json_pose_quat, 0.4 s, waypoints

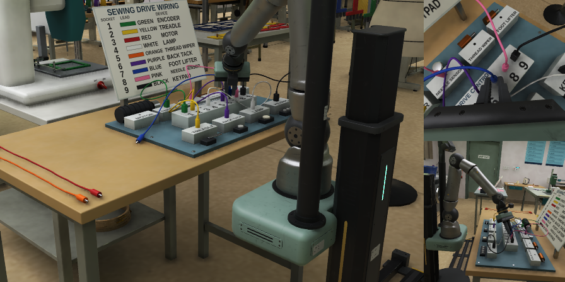R 463 -191 86, 41 -40 -82, -71 -70 -1, 13. Base. Camera -645 1133 539, 63 -70 -34, -74 -67 1
{"arm": {"position": [0.463, -0.191, 0.086], "rotation": [0.112, 0.880, -0.369, 0.278], "gripper": 0.013}, "base": [0.000, 0.000, 0.000]}

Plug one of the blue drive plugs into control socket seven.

{"arm": {"position": [0.463, -0.191, 0.070], "rotation": [0.111, 0.881, -0.369, 0.274], "gripper": 0.000}}
